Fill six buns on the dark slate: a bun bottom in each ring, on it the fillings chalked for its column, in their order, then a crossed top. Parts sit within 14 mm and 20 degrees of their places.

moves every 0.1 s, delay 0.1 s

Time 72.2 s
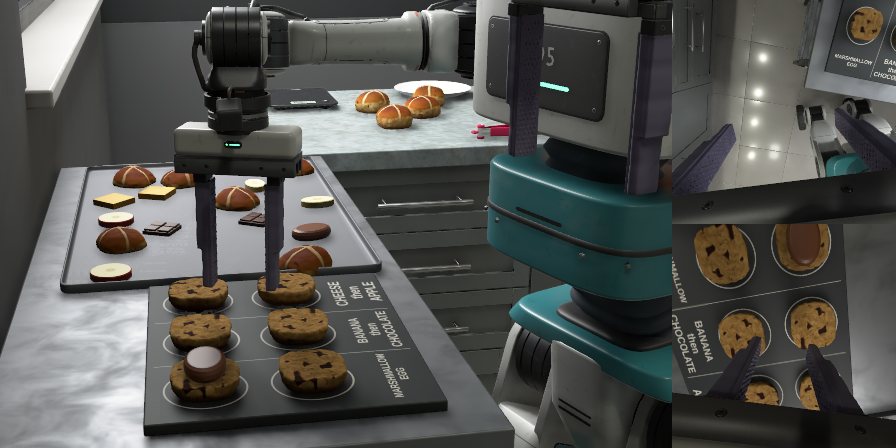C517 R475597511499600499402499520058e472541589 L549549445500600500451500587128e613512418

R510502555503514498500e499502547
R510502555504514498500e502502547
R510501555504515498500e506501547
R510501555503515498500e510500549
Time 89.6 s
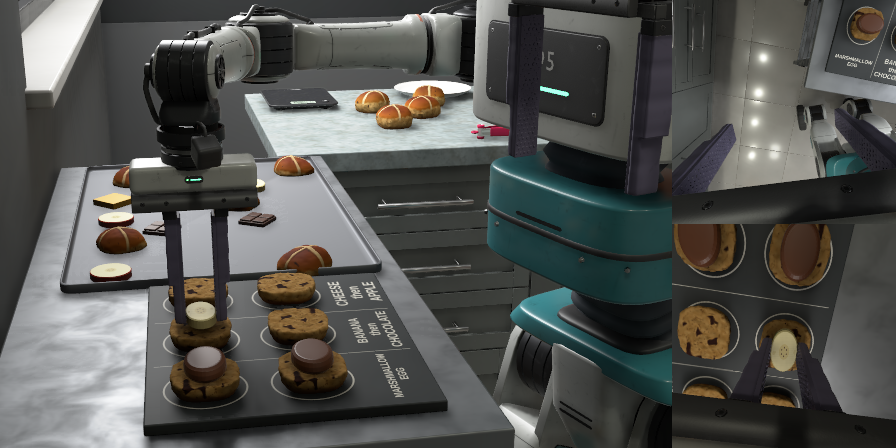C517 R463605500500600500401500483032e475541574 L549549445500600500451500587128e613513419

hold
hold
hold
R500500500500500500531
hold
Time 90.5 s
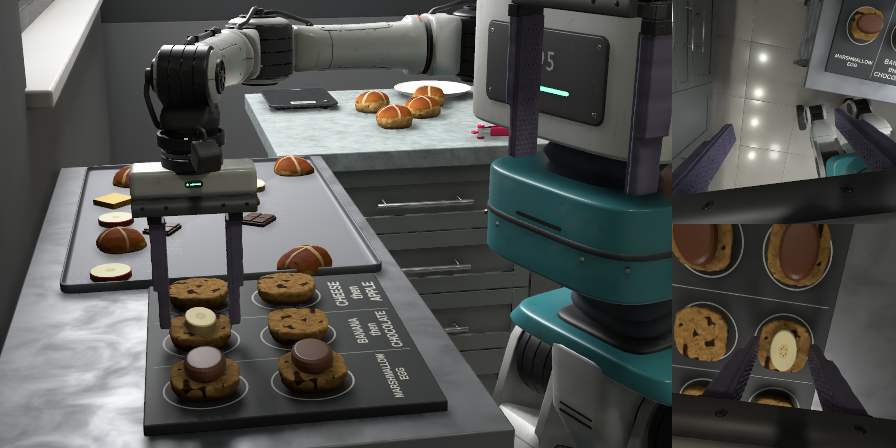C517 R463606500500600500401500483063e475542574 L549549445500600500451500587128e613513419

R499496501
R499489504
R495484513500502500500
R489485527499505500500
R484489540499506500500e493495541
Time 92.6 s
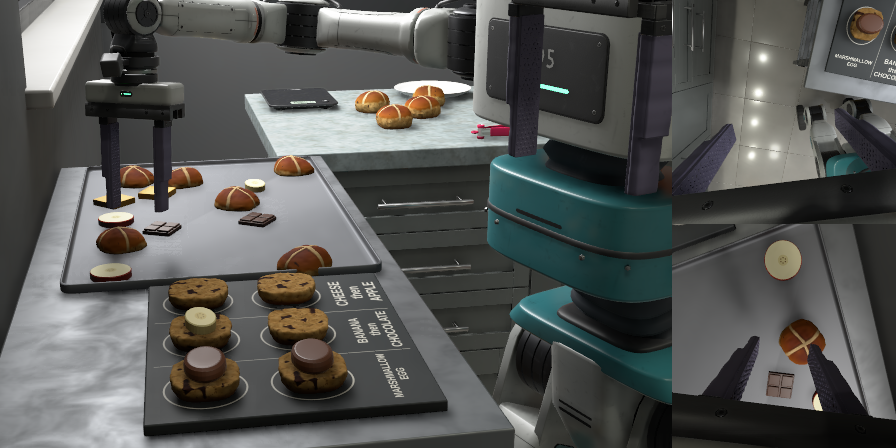C517 R429599587497600491405500530063e487541641 L549549445500600500451500587128e613512418

R480500549499508501500
R480500550499508501500e507498507
R480501550499508501500e505496504
R480501550499508501500
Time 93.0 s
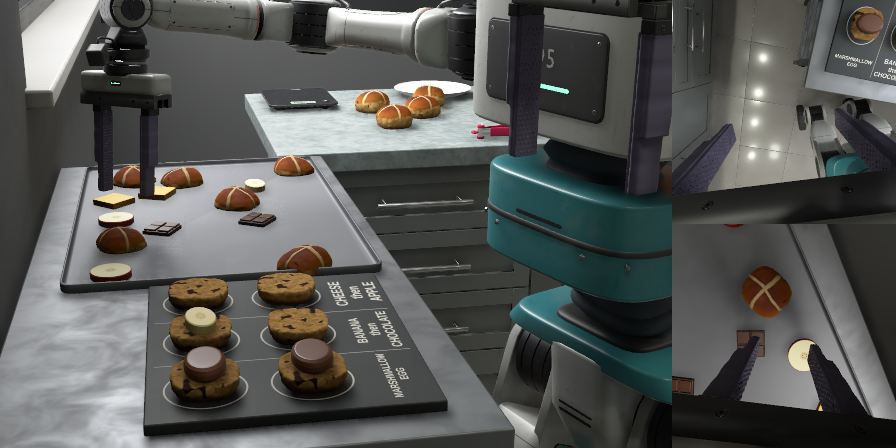C517 R420599609496599490409500541063e491541646 L549549445500600500451500587128e613512418

R480501550499508501500
R481503547500508501500
R483506542500507501500
R486507531500505501500
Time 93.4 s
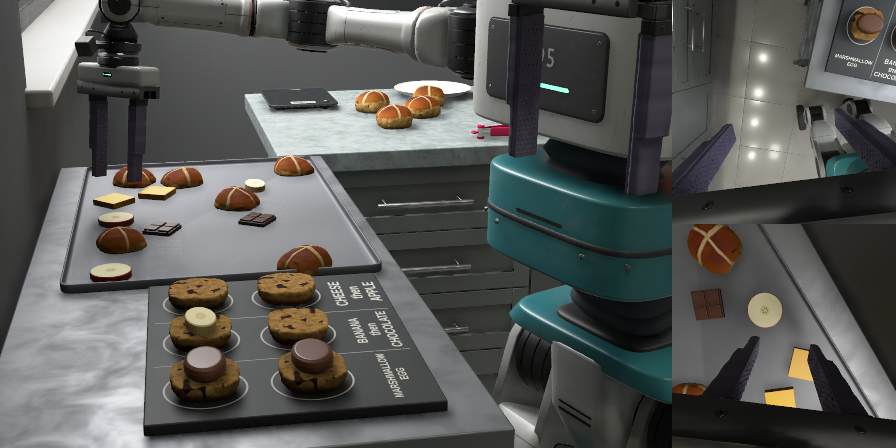C517 R411600633494599488415501553063e489541644 L549549445500600500451500587128e613512418

R492507518501503501500
R496506508
hold
hold
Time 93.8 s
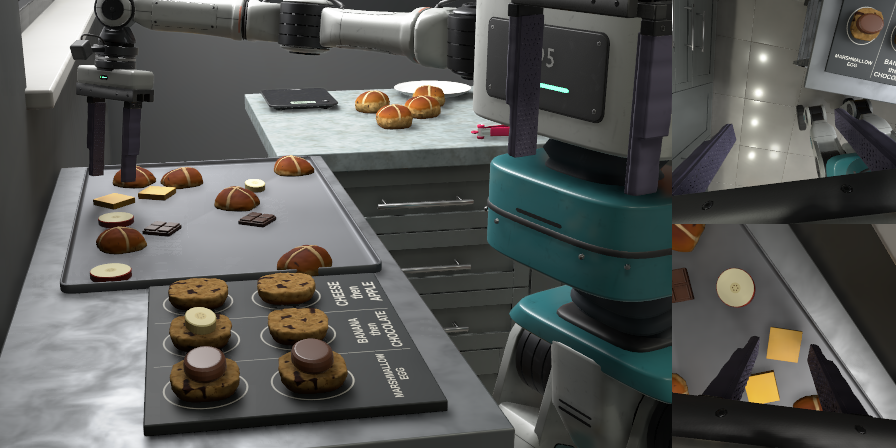C517 R408603640492599488417500556063e488542642 L549549445500600500451500587128e613512418

hold
hold
R500506500
R500513500
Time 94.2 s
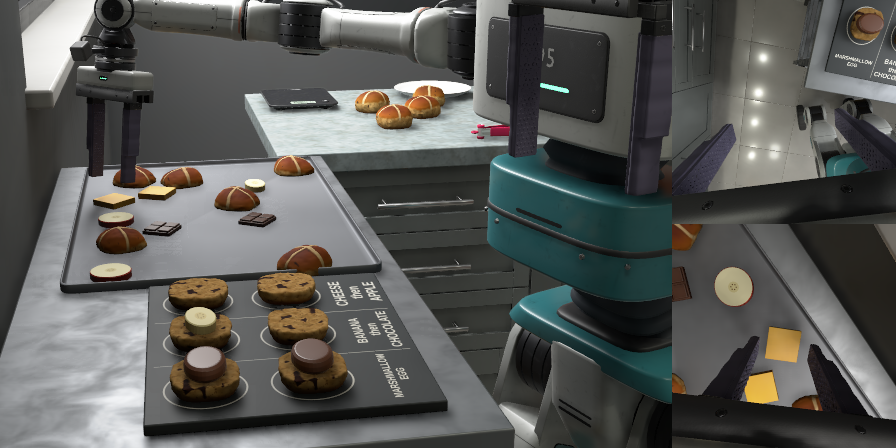C517 R408603640492599489417500556063e488542642 L549549445500600500451500587128e613512418

R500519500
R500520500
R500515500
R500509500
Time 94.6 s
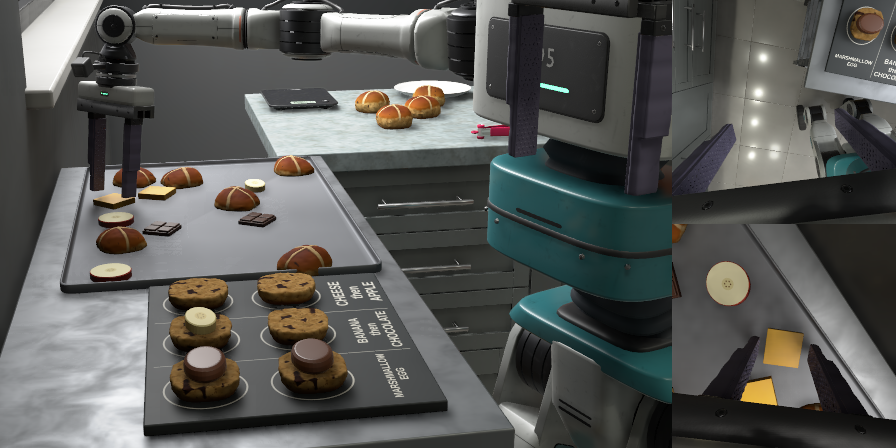C517 R408611640492599489417500556063e488544643 L549549445500600500451500587128e613512418

R500504500
hold
hold
hold
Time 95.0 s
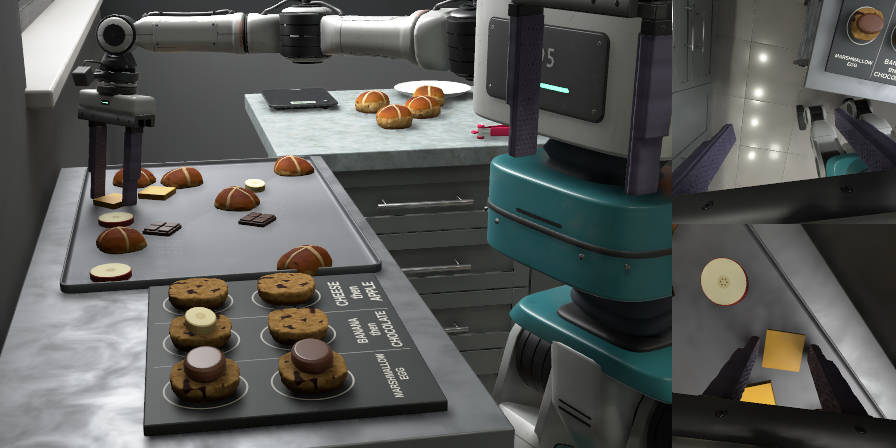C517 R408612640492599489417500556063e488545643 L549549445500600500451500587128e613512418

R500500500500501500481
hold
R500500500
hold
hold
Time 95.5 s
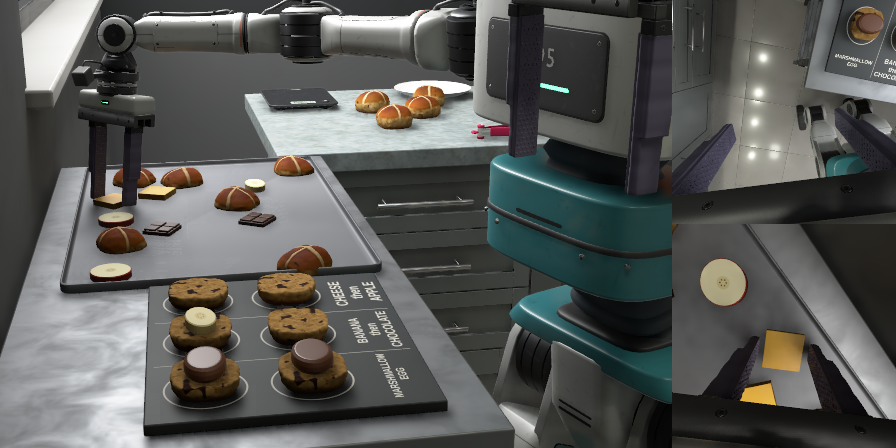C517 R408612640492599489418500557063e488545643 L549549445500600500451500587128e613512418

hold
R500495499
R501487498500499500500
R505480490500498500500
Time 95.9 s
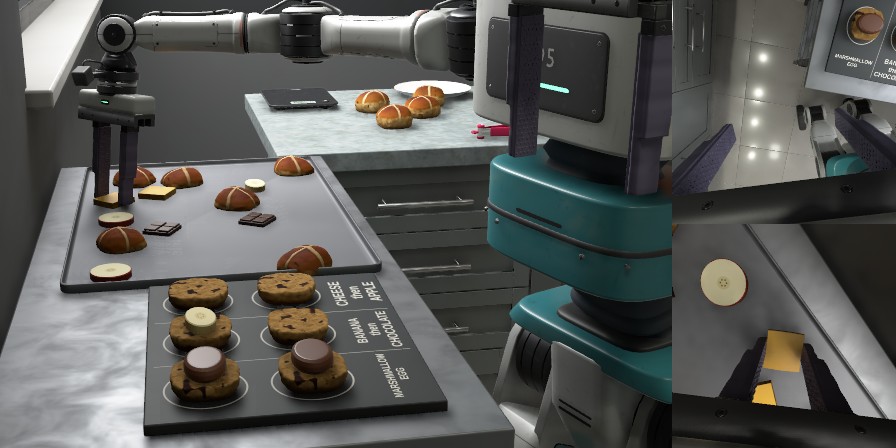C517 R408612640492599489418500557045e488545643 L549549445500600500451500587128e613512418

R510475477499496500500
R513478472500494500500
R512486475500494500500e507494508 Le500500500
R508494483
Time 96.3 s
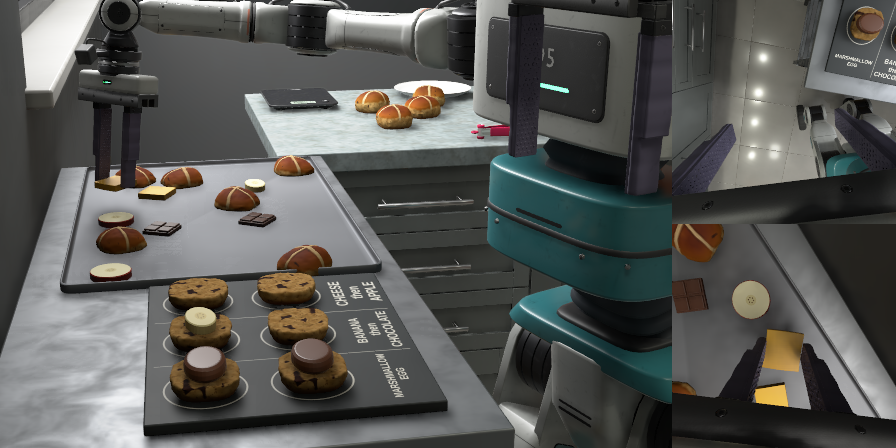C517 R411602632492599488415499552045e491542646 L549549445500600500451500587128e613512418

R503498492
hold
hold
R505499488500497500500
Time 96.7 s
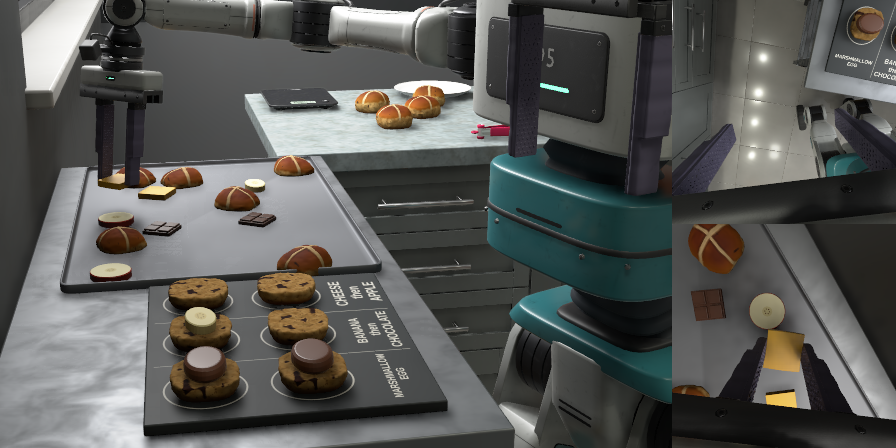C517 R413601627493599488413500550044e492541648 L549549445500600500451500587128e613512418

R511497475500494500500
R517497463500492500500
R521497454500491499500
R523498449500490499500
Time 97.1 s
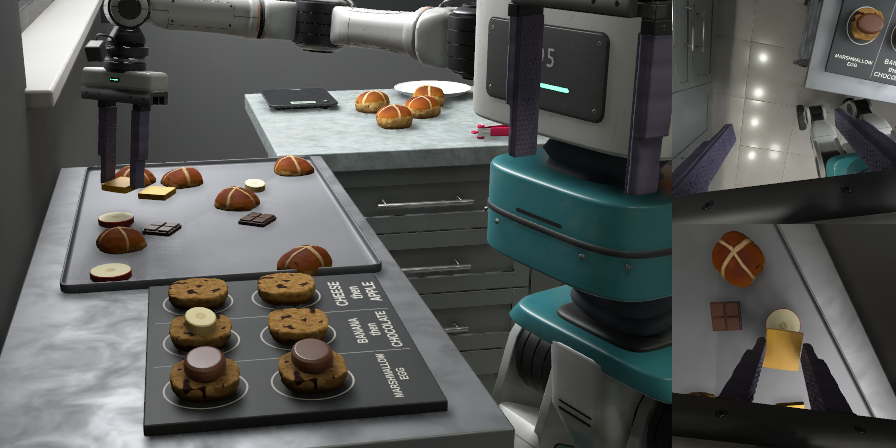C517 R418600618494599488410499543044e493541649 L549549445500600500451500587128e613512418

R524499448499490500500
R524499449499490500500
R523498449499490499500e491497490 Le501500500
R523499449500490499500
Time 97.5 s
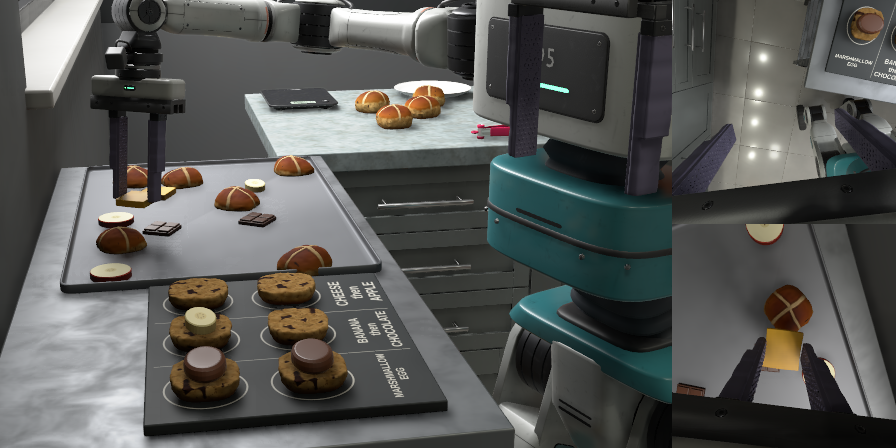C517 R428599596495599487404499529044e492542647 L549549445500600500451500587128e613512418

R523498449500490500500
R523499449499489500500
R523499449499489499500
R523499449499490499500
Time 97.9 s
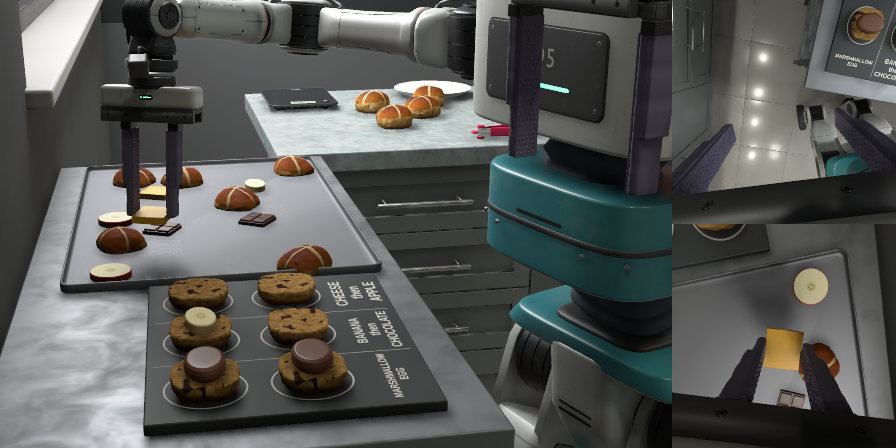C517 R439599571498599486401499512044e484542638 L549549445500600500451500587128e613512419

R523499449500490500500e484497472 Le500500500
R523499449500490500500e484496469
R523499449499490500500e485499467
R523503450499490500500e486500463
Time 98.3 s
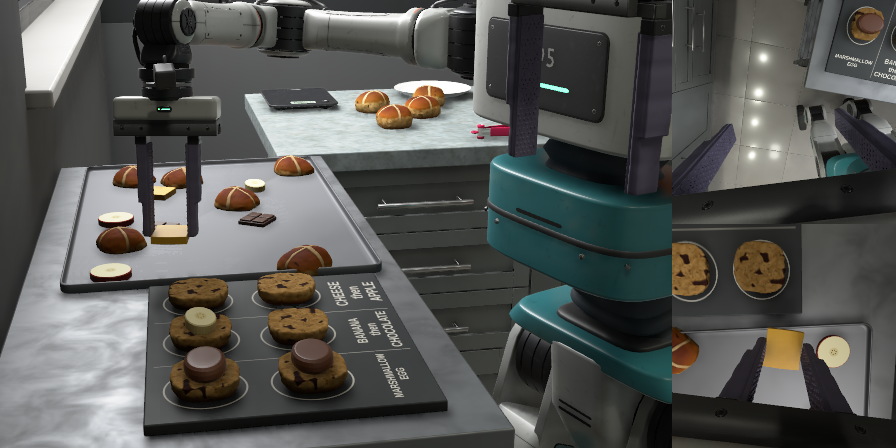C517 R448598551500599487400500499044e479541628 L549549445500600500451500587128e613512419

R522507452500490500500e488501463
R517511462500493500500
R511515475499495500500
R505514489
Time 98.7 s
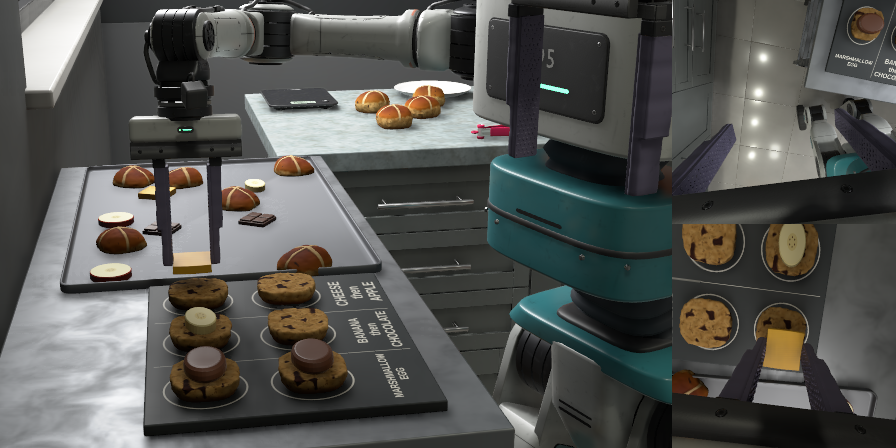C517 R457601531502599487401500485044e474541613 L549549445500600500451500587128e613512419

R501510497
R500505500
hold
hold
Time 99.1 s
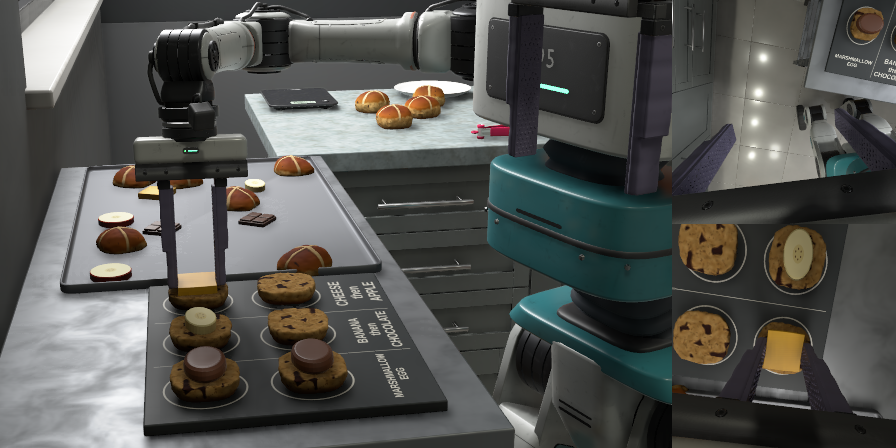C517 R458606528502599486401500483044e473544611 L549549445500600500451500587128e613512419

R500500500500500500519
hold
hold
hold
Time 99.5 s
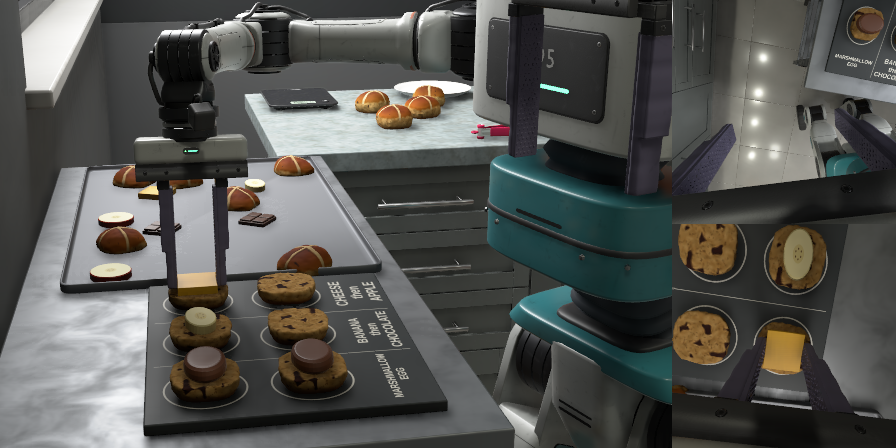C517 R458606528502599486401500483064e473544611 L549549445500600500451500587128e613512419

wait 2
R499499501
R499493503
R498486507500501500500
R494484521501502500500
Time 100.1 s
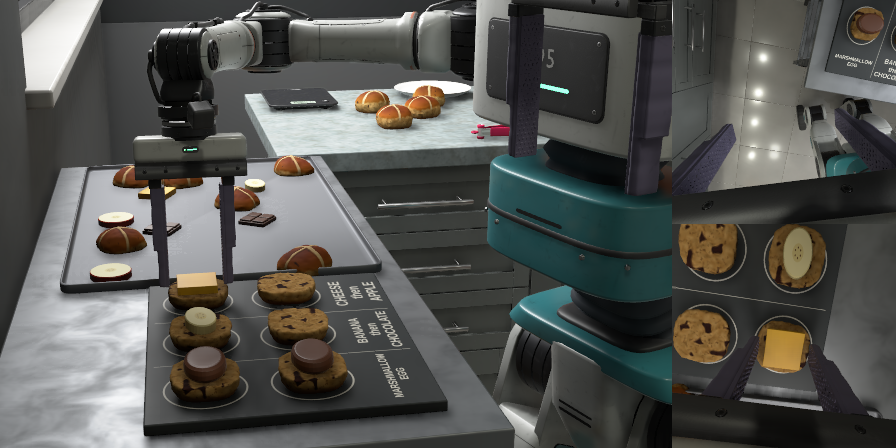C517 R458604529502599486401500483063e474543612 L549549445500600500451500587128e613512419

R490487536502504500500
R487491546502505500500
R486496551502505500500e514495537
R485499552501505500500
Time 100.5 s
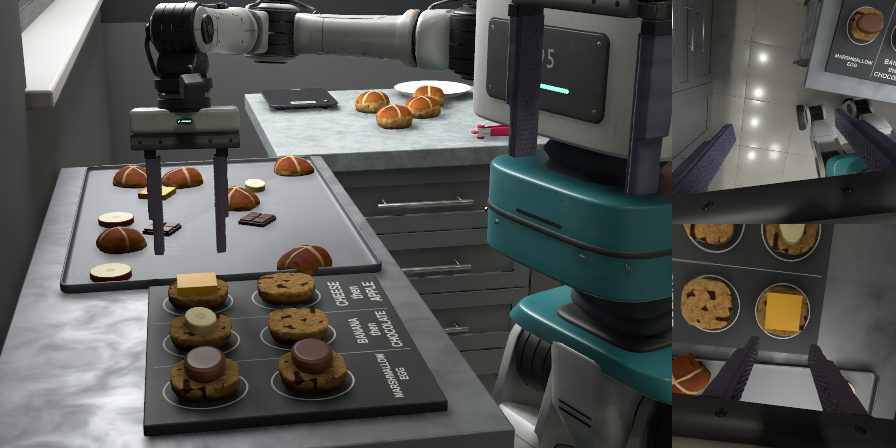C517 R454599542501599488401500488063e476541621 L549549445500600500451500587128e613512419

R485500553502505500500
R485500553502505500500
R485501552502505500500
R486501552502505500500
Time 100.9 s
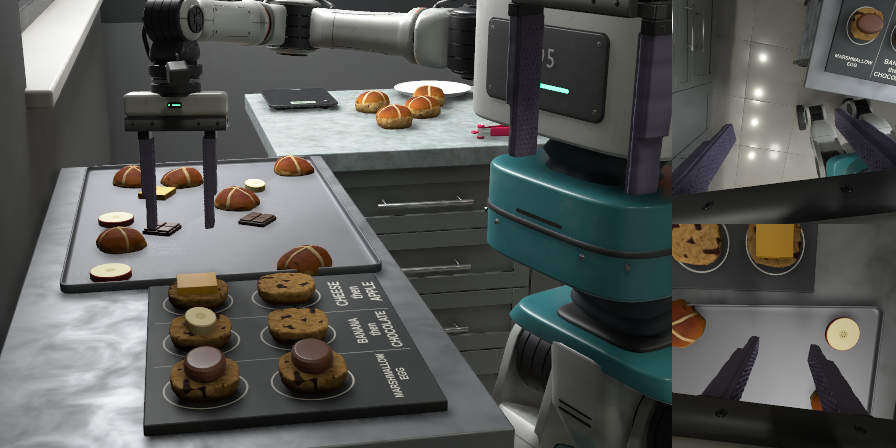C517 R447599568500599490400500497063e486541640 L549549445500600500451500587128e613512418

R486501553503505500500
R485501553503505500500
R485501552502505500500
R485500552502505500500
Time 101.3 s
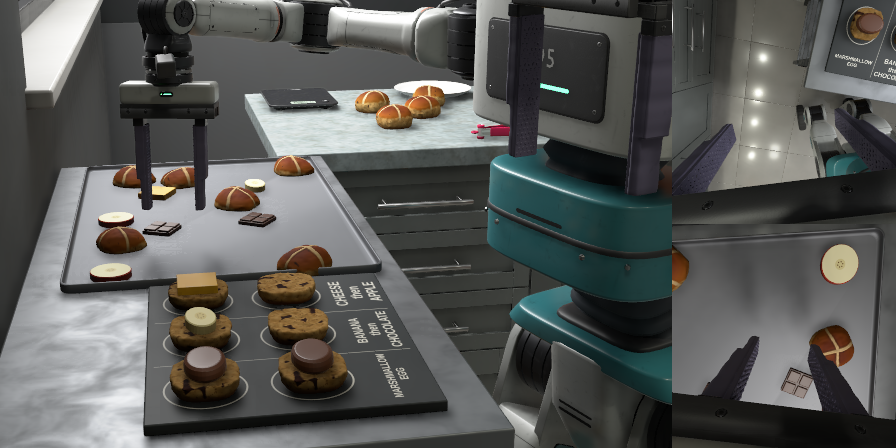C517 R441599588500600493400500503063e492542648 L549549445500600500451500587128e613512418

R485500553502505500500
R485501553502506500500
R485501552502506500500
R485501552503505500500
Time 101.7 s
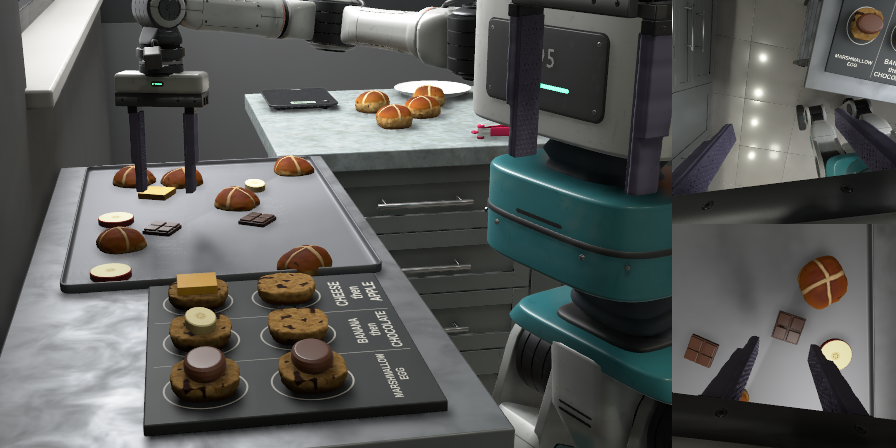C517 R435599611500600495401500511063e499542654 L549549445500600500451500587128e613512418

R485501552503505500500
R486502552502505500500
R486503552502505500500
R487504548502505500500
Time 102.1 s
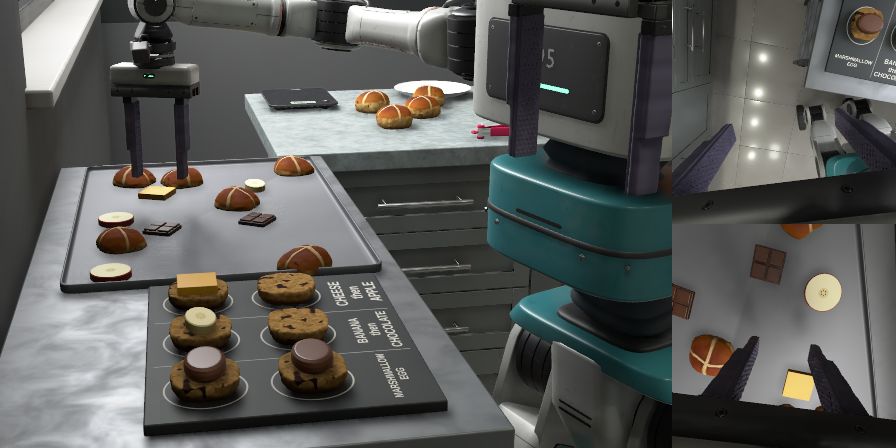C517 R429600634500600497402501519063e501542656 L549549445500600500451500587128e613512418

R488506539502504500500e495497496
R491507526
R495507513502501501500
R498505505
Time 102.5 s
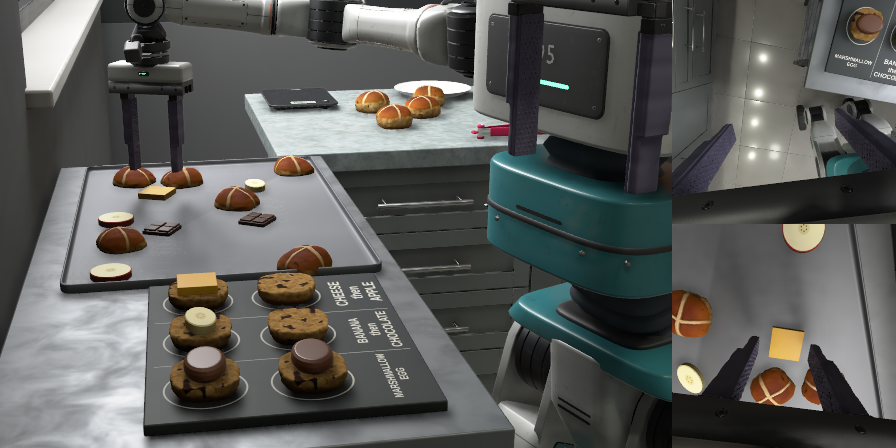C517 R424602651501600499403501524063e498541654 L549549445500600500451500587128e613511418

hold
hold
hold
R500506499
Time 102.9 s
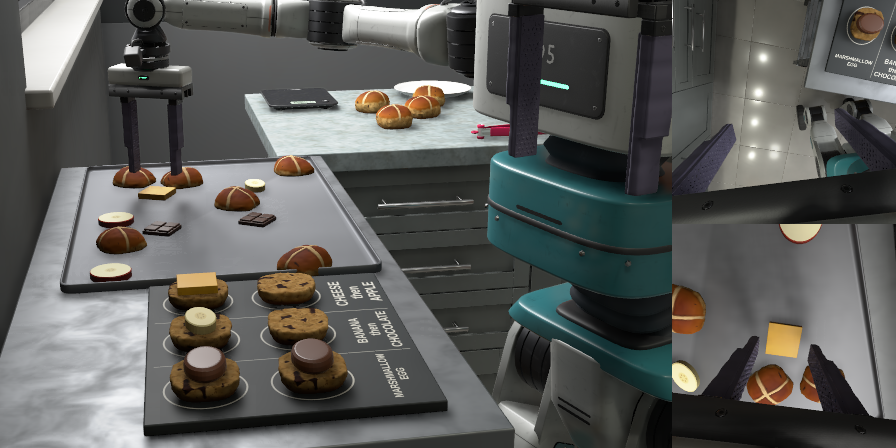C517 R424603652500600500403500525063e499541654 L549549445500600500451500587128e613512418

R500513499
R500518500
R500520500
R500516500
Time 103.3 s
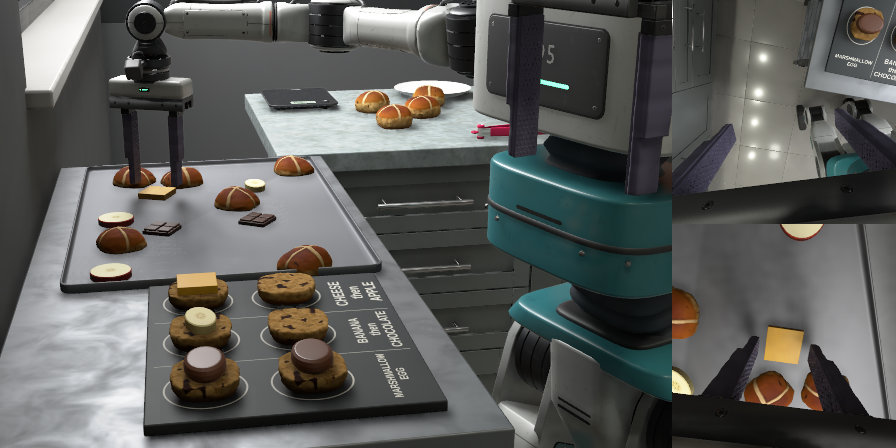C517 R424609652500600500403500525063e499542654 L549549445500600500451500587128e613512418

R500509500
R500504500
R500501500
hold
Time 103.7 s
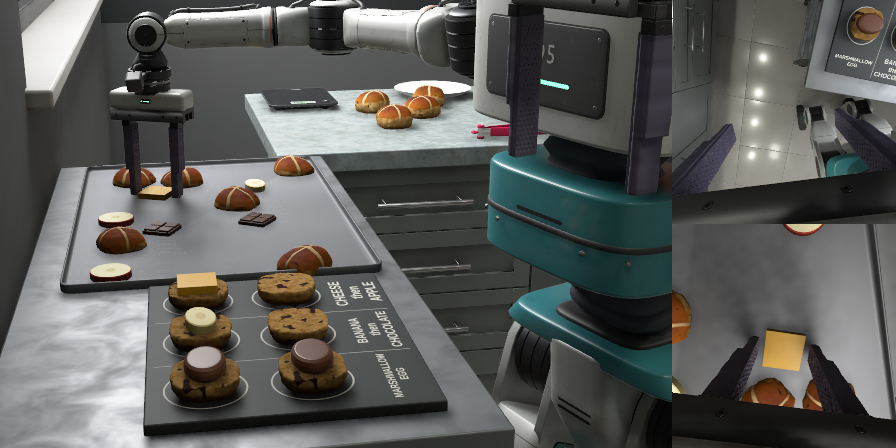C517 R424613652500600500403500525063e499543654 L549549445500600500451500587128e613512418

hold
hold
R500500500500500500481
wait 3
R500499500
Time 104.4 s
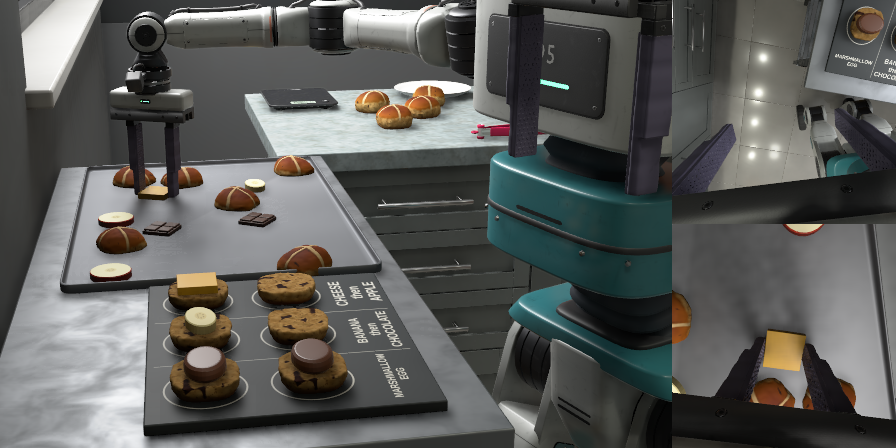C517 R424613652500600500403500525045e499543654 L549549445500600500451500587128e613512418

R500492499
R502484496
R507477486500499500500
R512475477500498500500
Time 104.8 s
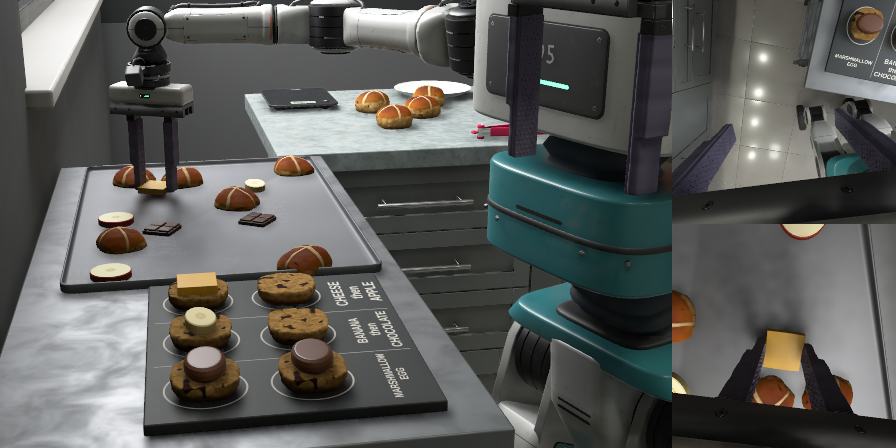C517 R424609651500600500403500525045e499542654 L549549445500600500451500587128e613512418

R513481476500497499500
R511490481
R505497488499499500500
hold
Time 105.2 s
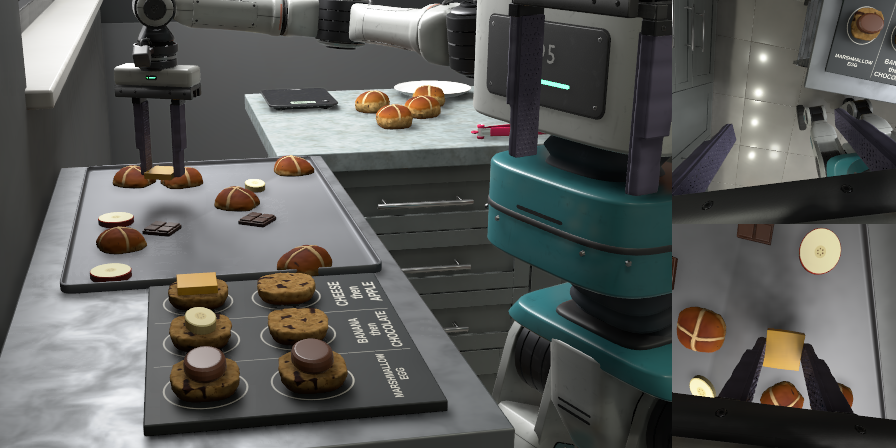C517 R429601641500600500402500521045e502541657 L549549445500600500451500587128e613512418

R501500500
hold
R501500498
R505498489500499499500
